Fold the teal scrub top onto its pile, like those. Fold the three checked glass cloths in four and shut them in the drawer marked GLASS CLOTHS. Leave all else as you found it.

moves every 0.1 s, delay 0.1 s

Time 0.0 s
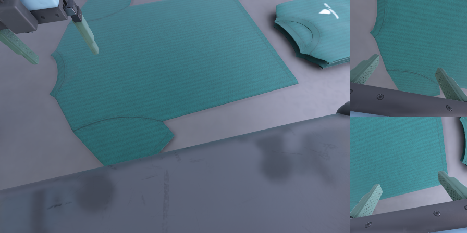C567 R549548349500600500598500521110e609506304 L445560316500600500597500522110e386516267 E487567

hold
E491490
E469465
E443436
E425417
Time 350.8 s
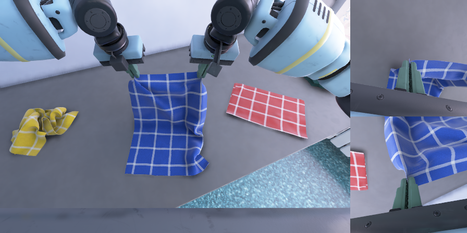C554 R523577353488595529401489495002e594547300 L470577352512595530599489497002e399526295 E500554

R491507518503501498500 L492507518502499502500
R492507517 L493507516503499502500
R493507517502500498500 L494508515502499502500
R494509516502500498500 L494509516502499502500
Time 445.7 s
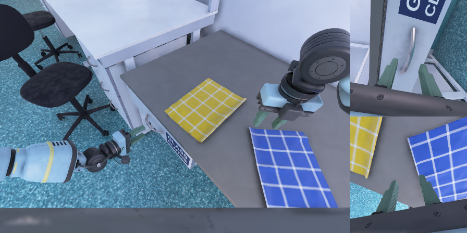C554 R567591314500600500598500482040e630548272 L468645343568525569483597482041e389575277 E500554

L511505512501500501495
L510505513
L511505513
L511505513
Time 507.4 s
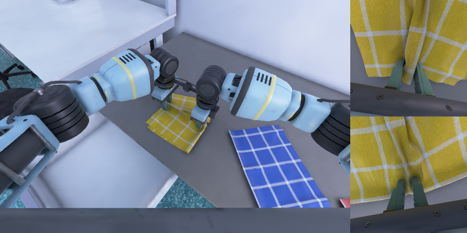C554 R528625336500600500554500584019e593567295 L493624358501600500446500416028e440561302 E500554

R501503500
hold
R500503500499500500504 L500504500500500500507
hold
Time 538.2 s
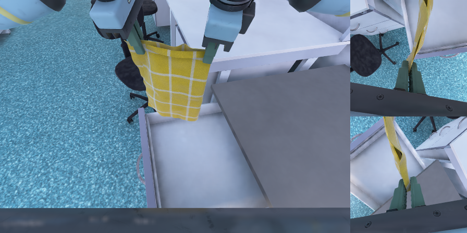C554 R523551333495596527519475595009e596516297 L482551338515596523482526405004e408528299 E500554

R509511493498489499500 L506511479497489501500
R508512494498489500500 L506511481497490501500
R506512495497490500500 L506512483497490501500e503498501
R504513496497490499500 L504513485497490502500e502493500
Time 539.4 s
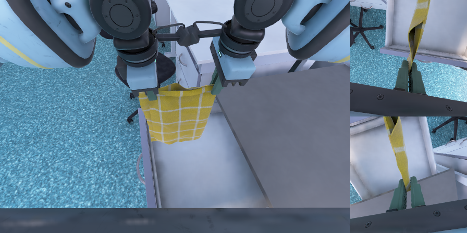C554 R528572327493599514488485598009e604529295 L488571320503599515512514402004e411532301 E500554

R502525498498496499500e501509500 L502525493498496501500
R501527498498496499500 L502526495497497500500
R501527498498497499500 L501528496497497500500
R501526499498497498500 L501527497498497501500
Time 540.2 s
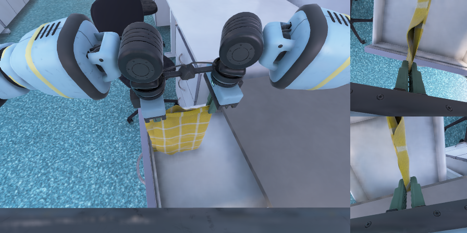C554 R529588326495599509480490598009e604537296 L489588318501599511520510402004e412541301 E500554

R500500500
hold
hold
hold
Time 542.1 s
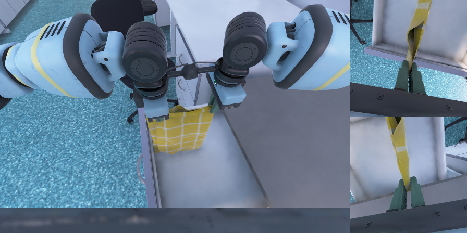C554 R531588326495599509480490598009e605537295 L491588318501599511520510402004e414541302 E500554

R504501503 L504501502
R503501503 L503502503
R501504504499500500500 L501504504498500500500
R499507506497500500500 L499507506497500500500
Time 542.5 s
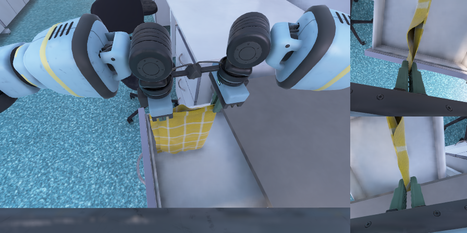C554 R533588328495599509480490598009e607537294 L492588319501599510520510402004e416541302 E500554

R498510509497500500500 L498510509497500499500
R498511511497500499500 L497511511497500499500
R497511512498500499500 L497510512
R497510512498500500500 L498509512498500500500
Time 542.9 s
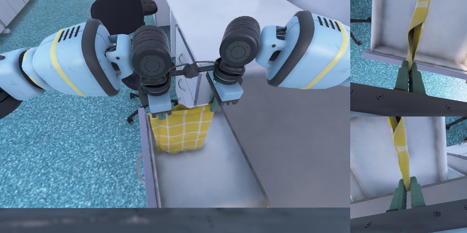C554 R532593332496600504480495598009e603540296 L491593324502600505520505402004e416544302 E500554

R497508513 L498508513
R498507514499500499500 L497508514499500500500
R497507515499500499500e489500505 L497508514498500499500
R496508515498500500500e488500505 L497508514e502500501
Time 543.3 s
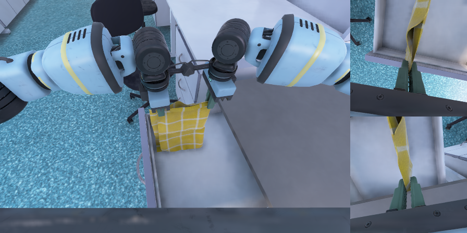C554 R531597338497600501480498598009e598541298 L490597330502600502520502402004e417546302 E500554

R497508514498500500500 L497508514499500500500
R498508513 L497508514499500500500
R497509512499500500500 L498509513498500499500
R497510512 L498510512
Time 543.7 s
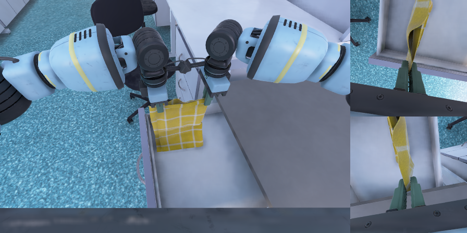C554 R529600344497600499480501598009e593543300 L489600336503600500520499402004e418547302 E500554

R497511512499500499500 L497510511499500500500
R498511512499500499500 L497511511499500500500
R498511511 L498512511
R498512511499500500500 L498512511499500500500
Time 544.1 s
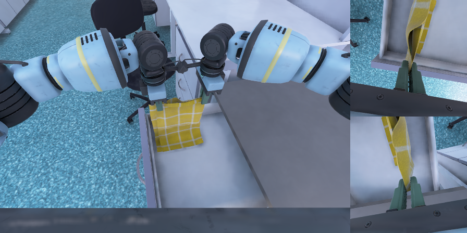C554 R529605349497600497480502598009e588545302 L488605341503600498520497402004e420550302 E500554

R497512511 L498512511
R498512511499500500500 L498512511499500500500
R498512511 L497512511
R498512510 L498512510
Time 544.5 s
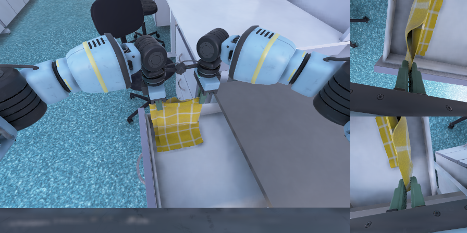C554 R528610354497600495480504598009e584547303 L487610345503600496520496402004e422552303 E500554

R497513510 L498512510
R498512511 L498512511
R498512511501500500500 L497513511501500500500
R498513511502500500500 L498513511
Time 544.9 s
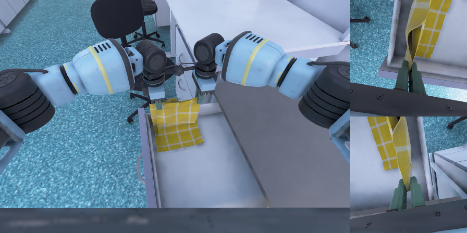C554 R527616359497600495480504598009e577551303 L486616351503600497519496402004e426555303 E500554

R497513510 L498513510502500500500
R497512510502500500500 L498512510
R498513510 L498513510
R498514510 L498513510502500500500
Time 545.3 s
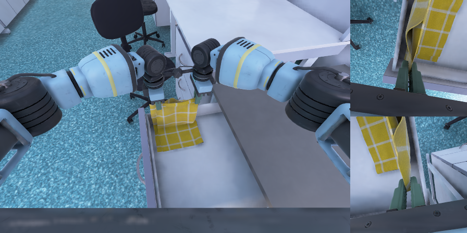C554 R526622364497600498480502598009e571554304 L485622355503600498520498402004e429557303 E500554

R498513510502500501500 L498513510
R498512509 L498512509501500501500
R499508506 L499508505
L500503502501500500500
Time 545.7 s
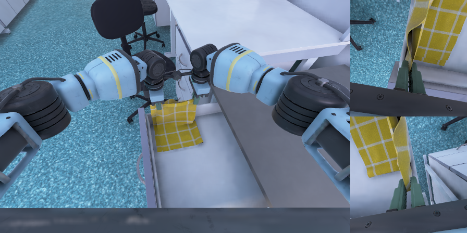C554 R525627367496600499480500598009e567556303 L485627359503600500519500402004e432559302 E500554

hold
hold
hold
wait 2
R501501494501500500500 L500501493e493497500
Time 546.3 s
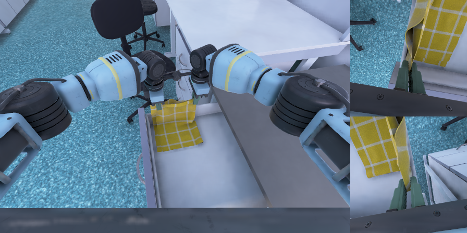C554 R525627367497600499480500598009e566557303 L484627359503600501520500402004e432559302 E500554

R501503487502500500500e523498500 L501502487502500501500
R502505484503500500500 L502503485503500502500
R502505485503500500500 L502505486502500501500
R502505486502500500500 L501506487502500501500
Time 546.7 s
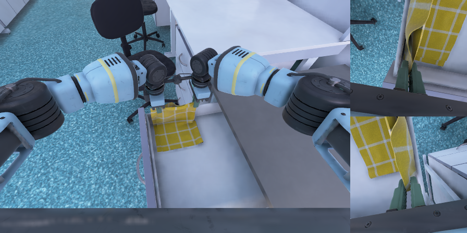C554 R525628363497600503480497598009e574556303 L485628354501600503520503402004e428559302 E500554

R501506487502500499500 L501506487502500501500
R501506487503500499500 L502506487502500501500
R501507487503500500500 L502506487502500501500
R503507488502501500500 L501507488502500501500
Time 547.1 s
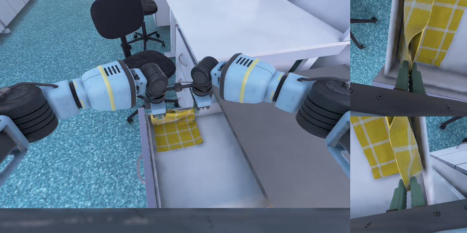C554 R526631356498600508480492598009e582557301 L486631348499600507520507402004e424561301 E500554

R502507489502500500500 L501508488502499501500
R501508489503500500500 L502508489503500501500
R501509489503500500500 L502508489503500501500
R502510490502500501500 L502510489502500501500
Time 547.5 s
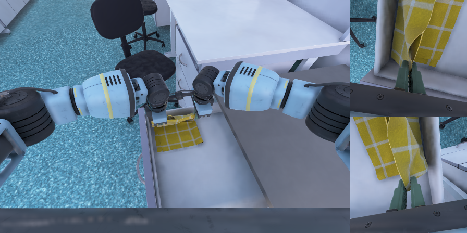C554 R527634351498599512480488597009e587559299 L486634343498599511520512403004e422563300 E500554

R502511490502500501500 L502511490502500500500
R503511490502500501500 L502511491502500500500
R502511490502500501500 L502511490502500500500
R502512490502500500500 L503511490503500501500
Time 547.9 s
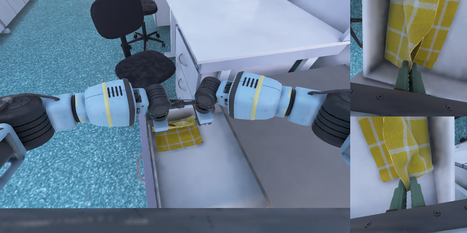C554 R528639347497599515481485597009e590562298 L487639339497599515520515403004e421566298 E500554

R502512491503500500500e505502497 L502512490e501503499
R502511491 L502511491502500500500
R503510491502500500500 L502510491502500500500
R502511490502500501500 L502511490502500500500
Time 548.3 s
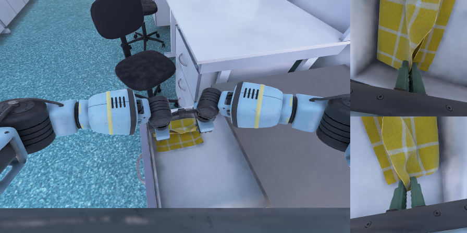C554 R529644343497598518481482596009e593563296 L488644334496598518520518404004e421568298 E500554

R502511490 L502511490
R502511490501500500500 L502511490501500500500
R501510491502500500500 L502510491502500501500
R501506495 L501506495
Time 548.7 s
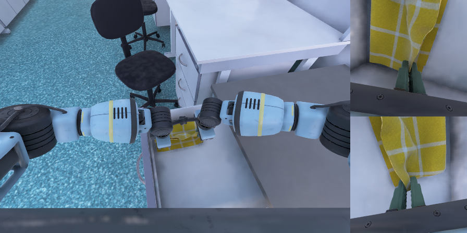C554 R529649338496598521481479596009e595566294 L489649330496598520520521404004e422571296 E500554

R501502498 L501502498500500500500
R500500500
hold
hold
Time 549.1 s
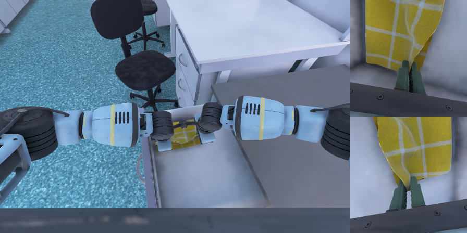C554 R530650337496598521481478596009e595567294 L489650329496598521520521404004e422571296 E500554

R501500500500500500507 L500501499500500500505
R501500499500500500510 L500501499500500500511
R500500498500500500503 L500501498
R500500498 L500500498500500500505
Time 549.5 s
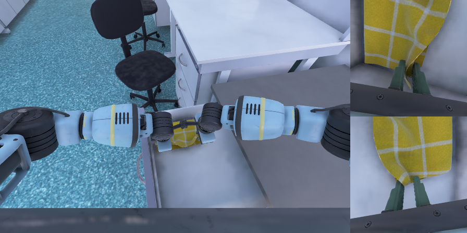C554 R530650337496598521481478596014e595567294 L489650329496598521520522404015e422572296 E500554

R501500498500500500505 L500500498
R501500498500500500509 L500499498500500500504
R501499497 L500499497
R501498496500500500503 L501498496500500500503
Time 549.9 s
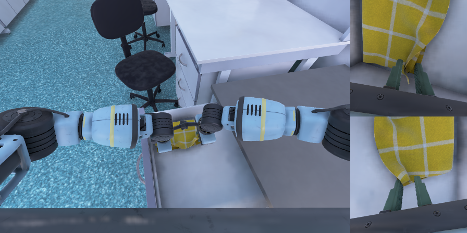C554 R530650336496598521481478596023e596567294 L489650328496598521520522404024e422572296 E500554

R501496496 L501497495
R501495495 L501495495
R501492493 L501492493
R501489492 L501489492
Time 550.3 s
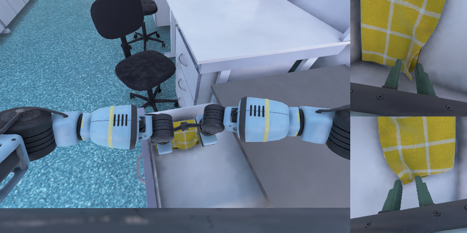C554 R530648334496598521481478596026e597566293 L490648326496598521520522404027e421571296 E500554

R502487493 L502487493
R501485494500500500503 L502485494500500500503
R501482496 L501482496
R501479497 L500479497e497487504
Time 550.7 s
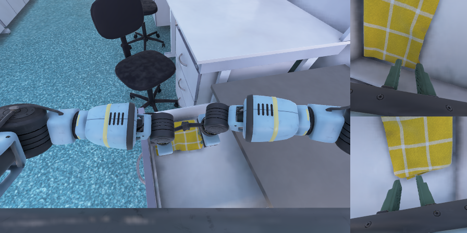C554 R531641331496597522481478596029e601562293 L490641322496598521519522404030e419568297 E500554

R501477497 L501477497
R501476496499500500500 L500475497499501500500
R502475495498502499500e504484503 L498475496498502500500
R502475494496503499497 L496475496497503500497
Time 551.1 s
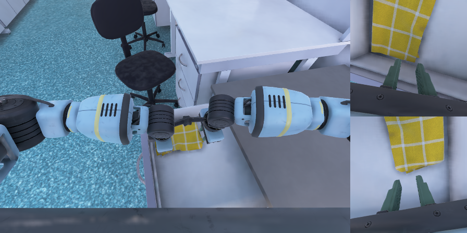C554 R532630329496598521482479596029e603557293 L490630321496598520518521404030e417563299 E500554

R503474493496503500500 L493475494496503500500
R504474492496503500497 L490473494496503500500
R506473491496503499500 L487473493496503499500
R506472490496503499500 L483472493496503499496
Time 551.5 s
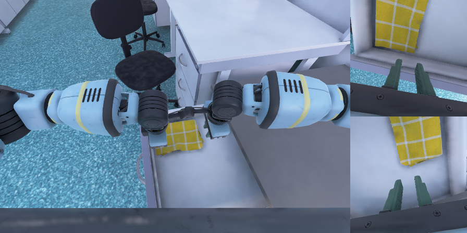C554 R533618325498599515486485598025e606551293 L486618318498599515514515402027e411557298 E500554

R506471489496503499500 L480472492496503500500e478481496
R508471488496504499497 L478471492497503500500
R509470487497504500500e509482496 L475470491497503500500
R509469486497503500500 L473469491496503500497
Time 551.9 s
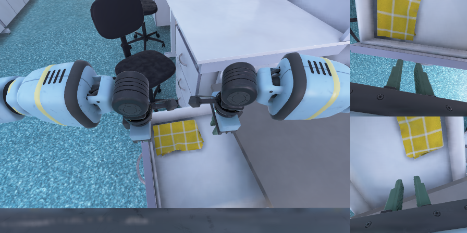C554 R537605320499599510492490599022e610544292 L476605314499599510509510401023e401549295 E500554

R509468485496503499500 L470468491496503500500
R509470485496503499500 L471470491496503500500
R506481491 L482481494497502500500
L494494498
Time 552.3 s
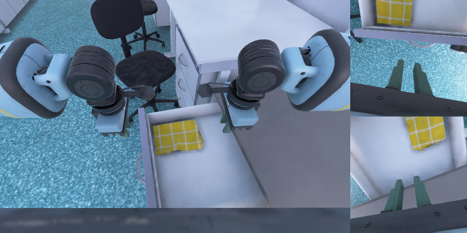C554 R540593314500600506495494600022e614538290 L465593311500600505505505400020e391543290 E500554

R501501500499500500500
hold
hold
B499500496
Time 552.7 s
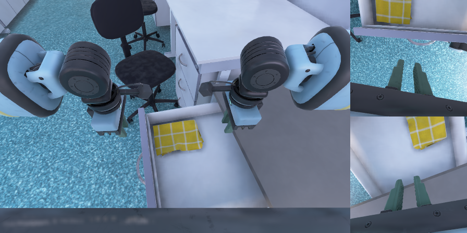C554 R540593314500600505495495600022e614538290 L465593311500600505505505400020e390543290 E500554

B497500488
R500500500 B494500479
B491500471
B488500464
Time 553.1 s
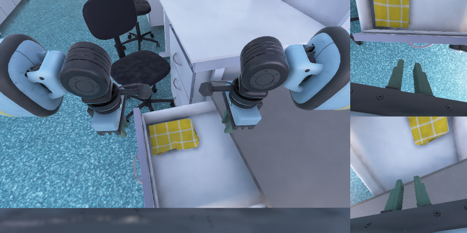C554 R540593314500600505495495600022e613538291 L465593311500600505505505400020e389543289 E500554

B486500457
B484500450
B482500443
B481500437
